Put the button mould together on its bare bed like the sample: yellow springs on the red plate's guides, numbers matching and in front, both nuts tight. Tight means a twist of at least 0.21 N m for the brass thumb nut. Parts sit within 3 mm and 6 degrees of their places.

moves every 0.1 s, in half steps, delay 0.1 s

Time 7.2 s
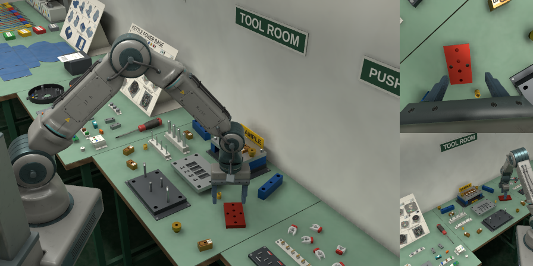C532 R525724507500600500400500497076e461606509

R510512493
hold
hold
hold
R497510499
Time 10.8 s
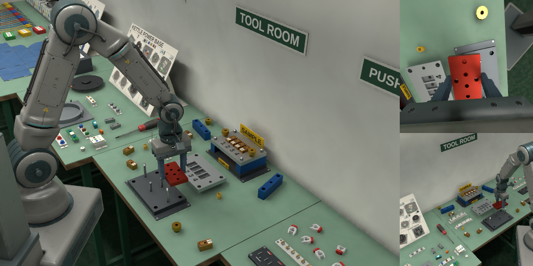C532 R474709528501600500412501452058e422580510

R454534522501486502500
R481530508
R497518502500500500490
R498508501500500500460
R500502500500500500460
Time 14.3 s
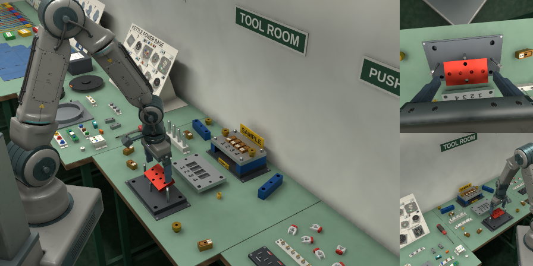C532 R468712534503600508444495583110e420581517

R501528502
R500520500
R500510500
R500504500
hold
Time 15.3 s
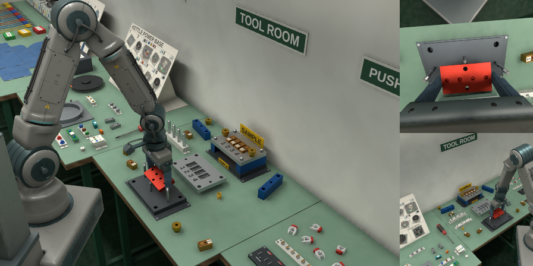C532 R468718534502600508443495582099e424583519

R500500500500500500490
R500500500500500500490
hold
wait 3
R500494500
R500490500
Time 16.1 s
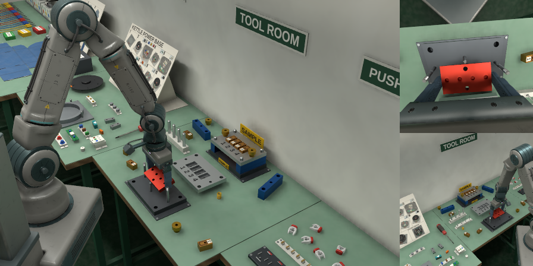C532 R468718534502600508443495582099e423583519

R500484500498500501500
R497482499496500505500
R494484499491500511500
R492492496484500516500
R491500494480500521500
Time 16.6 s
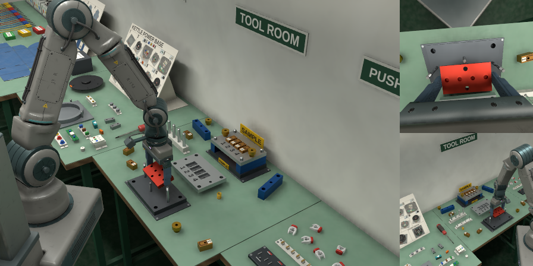C532 R467714534495600501444496583099e421583521

R491504494480500521500
R494506495482500517500
R493506497488500511500
R496504498495500506500
hold
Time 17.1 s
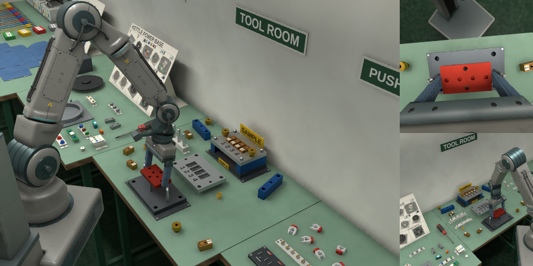C532 R465715532482597487444500583099e424588529

hold
hold
R500500500
R500504500498500501500
R500510500
R500516500e508512516
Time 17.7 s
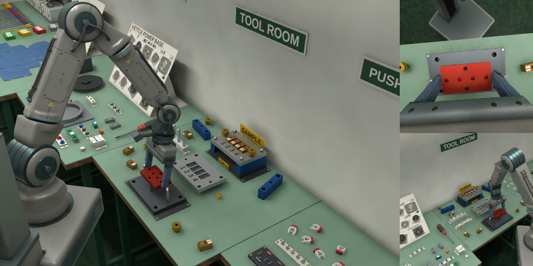C532 R465717532481597487444500583099e425589530

R500524500
R500532500
R500534500
R500532500
R500522500
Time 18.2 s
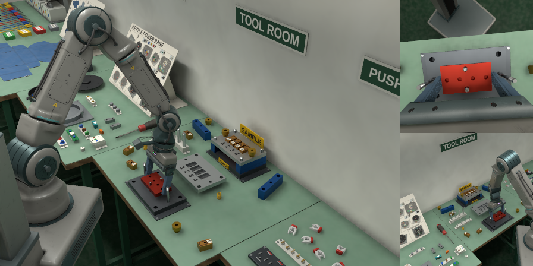C532 R465725532481597487444500583099e430593535

R500512500
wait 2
R500500500
hold
R500500500500500500510
R500500500500500500506
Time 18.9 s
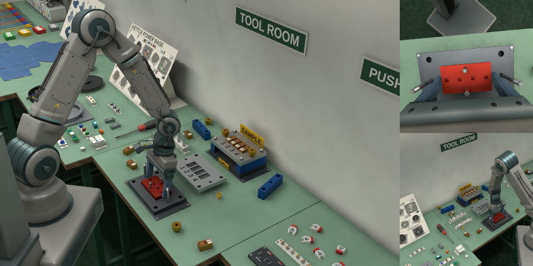C532 R465727532481597487444500583099e431594535

hold
hold
hold
hold
R499486498
R500468500
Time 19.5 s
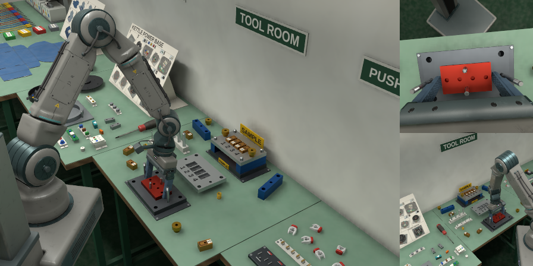C532 R465726532481597487444500583105e430594535

R500444500
R499428506
R491436530502500499500
R485456559504500495500
R479480587504500492500
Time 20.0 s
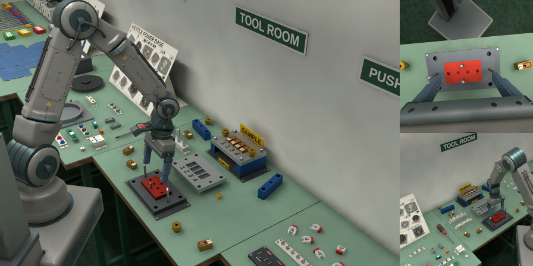C532 R463711539483598488444500583105e419586529

R474498600504500492460
R473512606506500491460
R474518607506500491460
R474522605506500491460
R473524603507500493466
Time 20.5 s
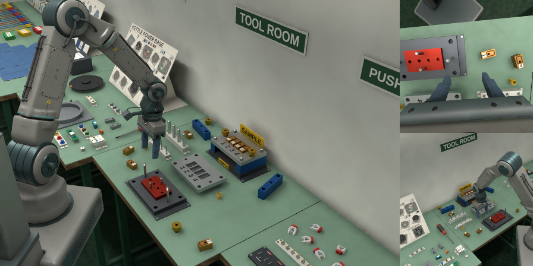C532 R456713567491599493444501583034e413589539

R473528603509500492500
R475530602508500490500
R476534596506500491500
R479534582505500494500e478538549
R485528556504500495500
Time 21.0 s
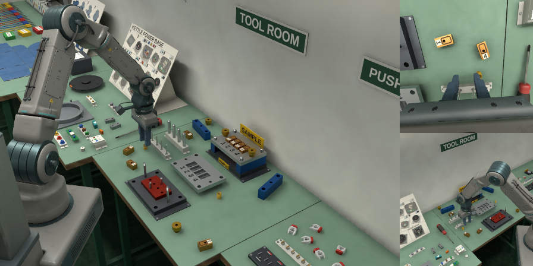C532 R450722593498600498444501583030e407598553

R493522532
R497512514
hold
hold
hold
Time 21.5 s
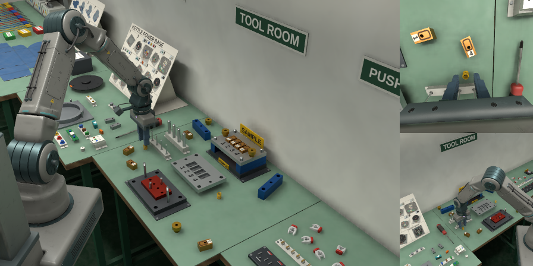C532 R448725597500600499444501583030e406601556

hold
R503510501
R504520499
R503524501
R501522502
R500516500
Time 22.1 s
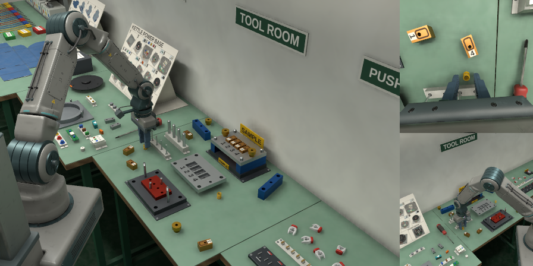C532 R449729597500600499444501583030e408604558

R500510500
hold
hold
R502500499502500499480
hold
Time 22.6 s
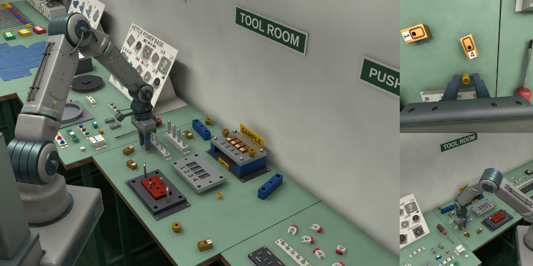C532 R449731597500600499444501583030e408605558

hold
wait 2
R500498500500500500496
R500498500500500500505
R500500500
hold
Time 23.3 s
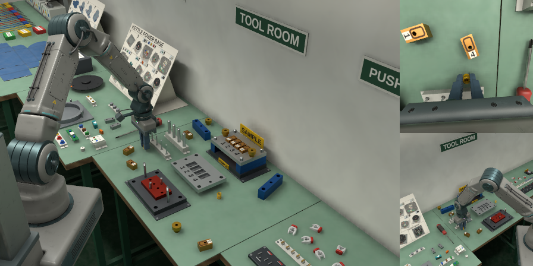C532 R449731597500600500444500583014e408604558

R500498500
R501484494
R503468486
R506450459
R511440432
R516440409
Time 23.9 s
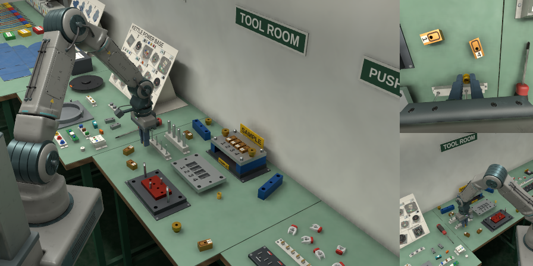C532 R451721589500600500444500583014e407596550

R516450399
R517460397
R518466396
R519472393
R518478391
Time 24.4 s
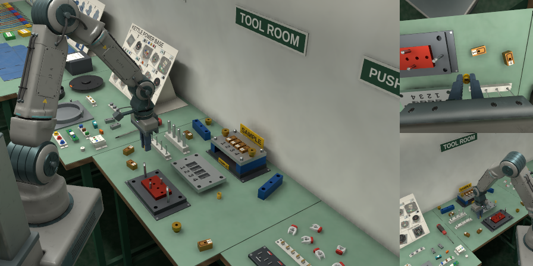C532 R455710561500600500444500583014e408583530

R518486388
R519494390
R518508398
R515522412
R509530443
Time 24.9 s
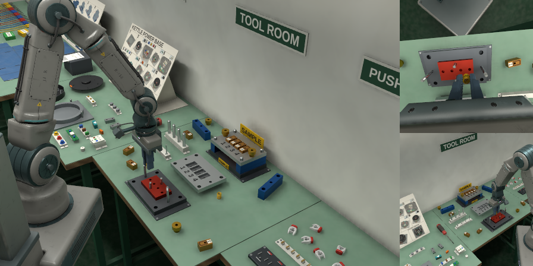C532 R460710533500600500444499583014e413579517

R504528473
R502518492
hold
hold
hold
R498502501
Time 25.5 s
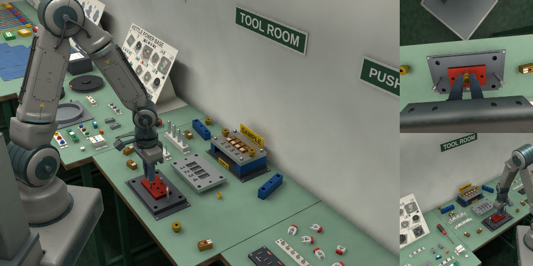C532 R461714529500600500444500583014e416580519

R498504501
R500512500
R500520500
R500530500
R500536500
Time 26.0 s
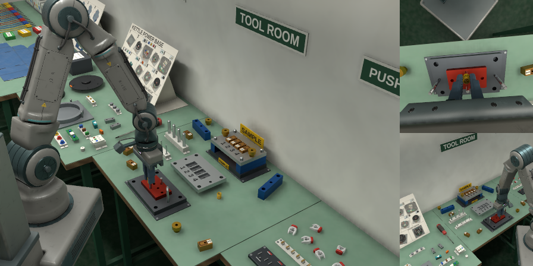C532 R460719529500600500444500583014e420582521

R500528500
R500514500
R500504500
hold
hold
R500500500500500500510
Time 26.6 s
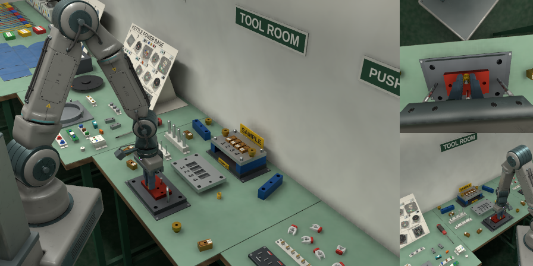C532 R460723529500600500444500583014e423584523

hold
hold
hold
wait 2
R500486500
R506474501
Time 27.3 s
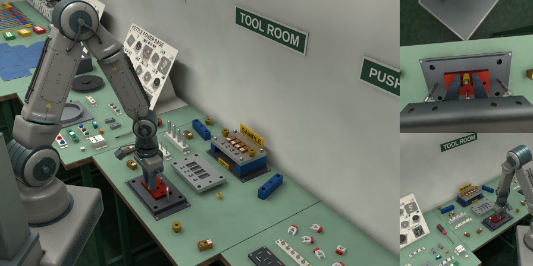C532 R461722529500600500444500583024e422584522

R530468499
R561470497
R587482496
R600496494499500498506
R608506494e559538525
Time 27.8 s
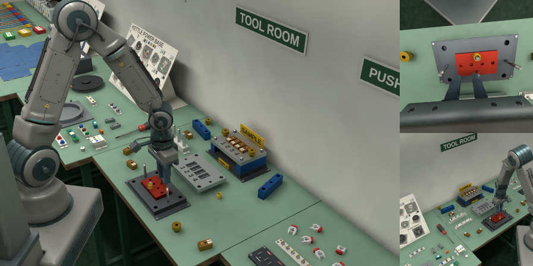C532 R478716529500600500444500583024e427586522

R609512496500500500500
R607516497
R605520494
R598524494
R585526497
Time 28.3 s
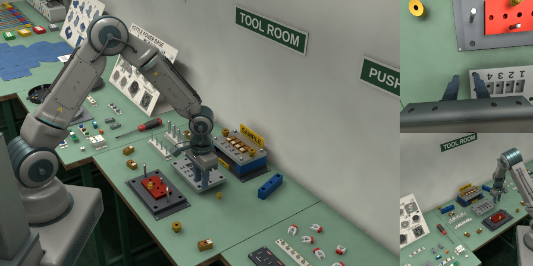C532 R506721527499600499444500583030e445599527

R559524498
R532520497
R512510499
hold
hold
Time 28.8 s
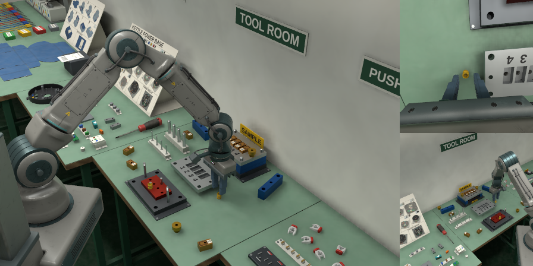C532 R515725527500600499444500583030e452605527

hold
R502512499
R503522498
R503524498
R502520499
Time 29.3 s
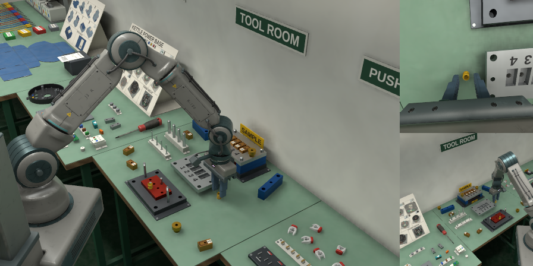C532 R516728527500600499444500583030e453607527

R500516500
R501510502
R500504500
hold
hold
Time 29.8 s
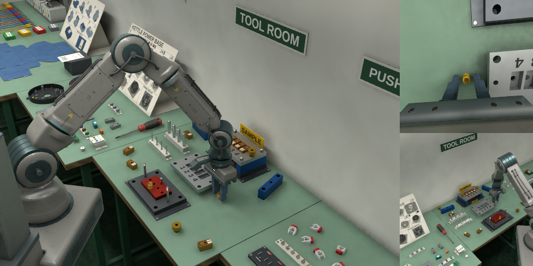C532 R516731527500600499444500583030e455608528

R500500500500500500480
hold
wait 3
R500498500500500500496
R500498500500500500505
hold
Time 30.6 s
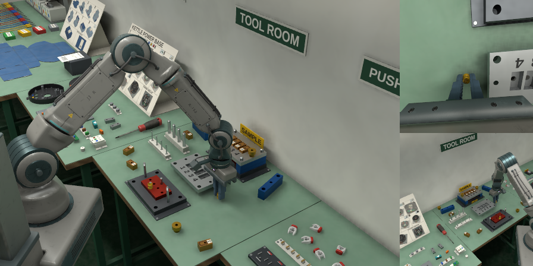C532 R516731527500600499444500583014e455608528

hold
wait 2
R494486502
R483468504
R455450509
R429442512
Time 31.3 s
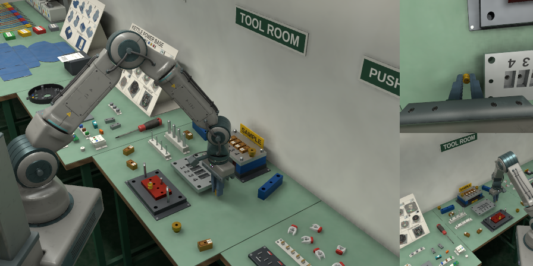C532 R511725528500600500444500583014e449603527

R408446517
R399454518
R394464519
R393472520
R396484518
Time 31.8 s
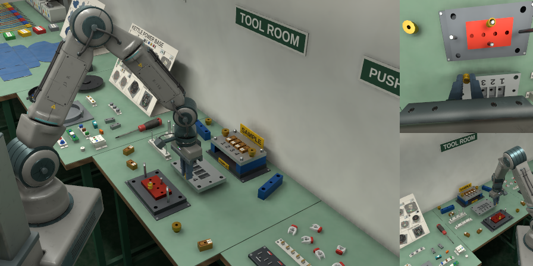C532 R484713533500600500444500583014e428587524

R406494515
R435508511
R464516508
R488512503
R497504499
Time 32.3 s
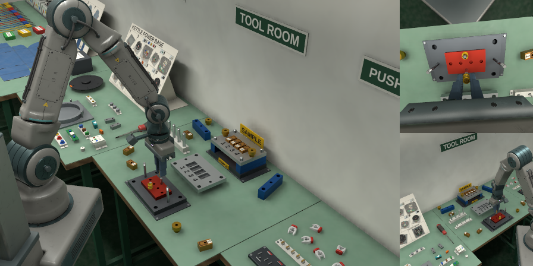C532 R469714535500600500444500583014e420583523

hold
R500500500
hold
R500502500
R502504499
R502512499
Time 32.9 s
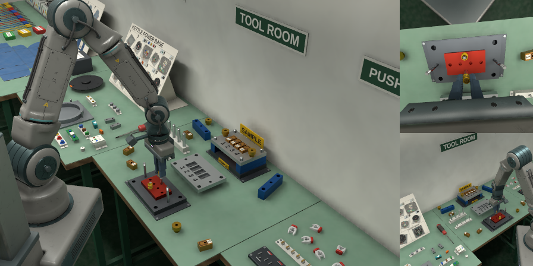C532 R469715535500600500444500583014e420584523

R500518500
R500528500
R500534500
R500528500
R500514500
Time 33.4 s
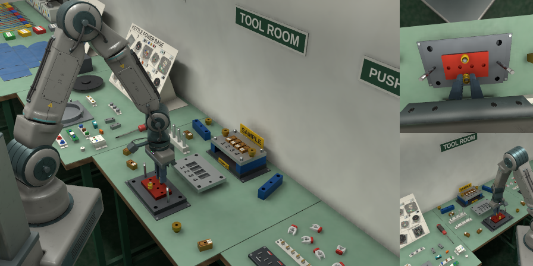C532 R469722535500600500444500583014e426587527

R499504498
hold
hold
hold
R501500502500500500510
hold
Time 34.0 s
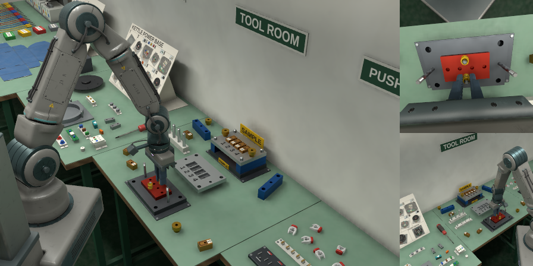C532 R469723535500600500444500583024e426587527

R500500500
hold
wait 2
R500486500
R504472499
R529468500500498500500e487494499
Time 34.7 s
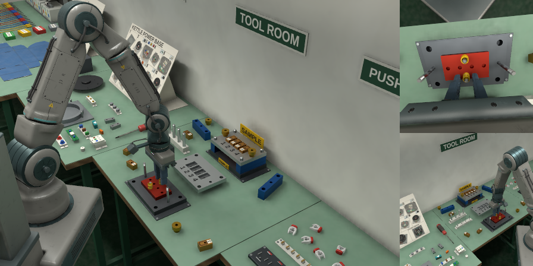C532 R469720535500600500444500583024e424586525

R559472501500494500500
R585480505500492500500
R600486502500492500518
R605494501500490500500
R608498502500490500500
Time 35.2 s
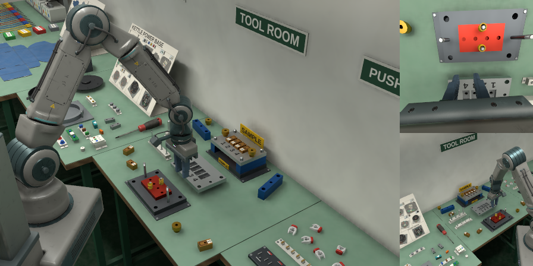C532 R492715535500600500438500579042e433591527

R608502502500490500500
R606504503500490500500
R606504503502490499500
R606504503501490497500
R605506501501492497500
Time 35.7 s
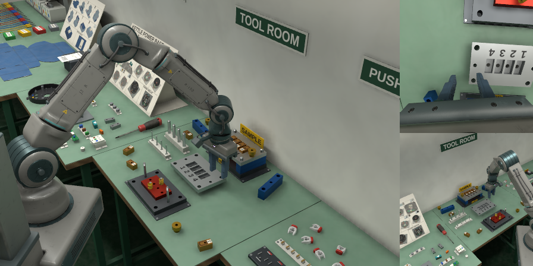C532 R521715536499600499431500573042e450605529

R606508503500490500500
R608510502500490500500
R605514501502490499500
R598514501502492499500
R588516501501492497500
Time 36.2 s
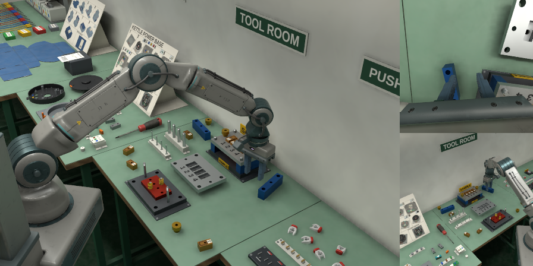C532 R549719537499600499425499566042e469627525

R563516503
R536514502
R516506501502498499500
hold
hold
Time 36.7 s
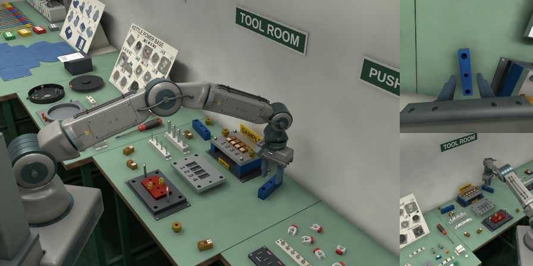C532 R558722537499600500423500564042e475638522

hold
hold
R500512500
R499526498
R499532498
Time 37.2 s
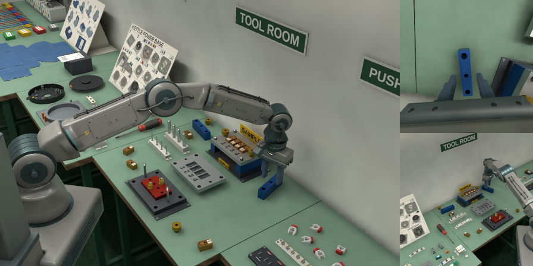C532 R558724537500600500423500564042e475639523

R500528500
R500520500
R500510500
R500504500
hold
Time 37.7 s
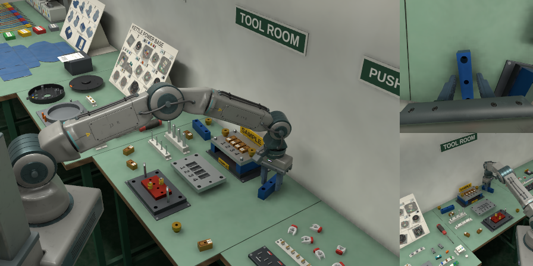C532 R558729537500600500423500564042e476642523

R500500500500500500460
R500500500500500500460
R500500500500500500467
hold
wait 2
R489488498
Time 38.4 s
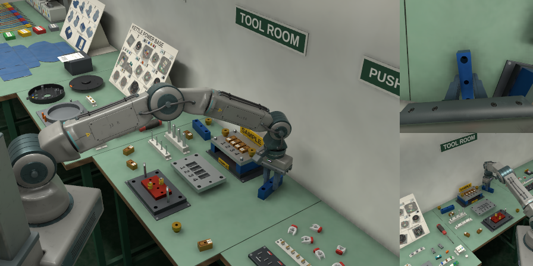C532 R558729537499600500423500564023e476642523

R477476494499502498500
R448462487499506498500e462418519
R419456480500510500500e445396518
R402456477500510500500
R397460476498510501500
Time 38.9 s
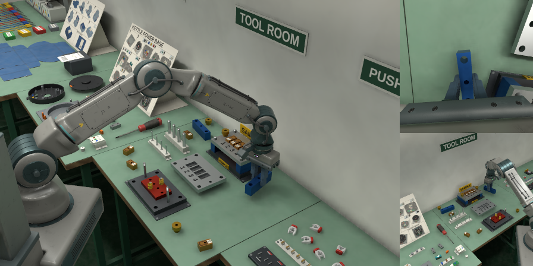C532 R542720533501600500427501568023e464620526

R397462476499510503500
R395464474499510503500
R394466473500510500500
R394468476500510500500
R394470476498510501500
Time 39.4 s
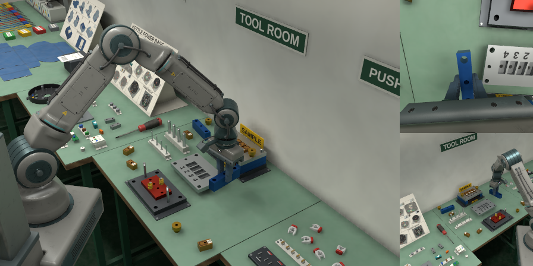C532 R514711526501600500434500575023e445597523

R394472473498512501500
R394474476499512503500
R395478474499510503500
R401484476498510501500
R409490477500508500500
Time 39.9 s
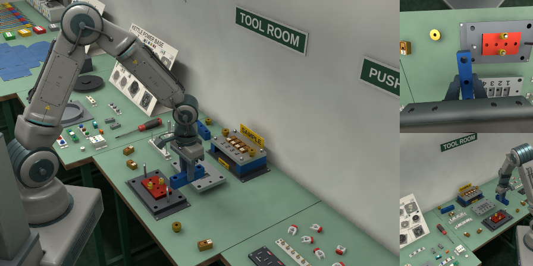C532 R485706519500600499442501581023e425583515

R434500485500506500500
R463508492
R486508497499502503500
hold
hold
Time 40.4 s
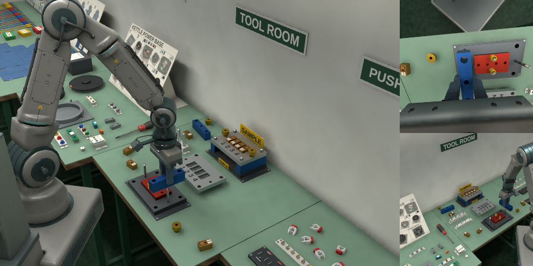C532 R476707517499600500445500583023e420580512

hold
R500502500
R499504498
R499510498
R499518498
R500530500
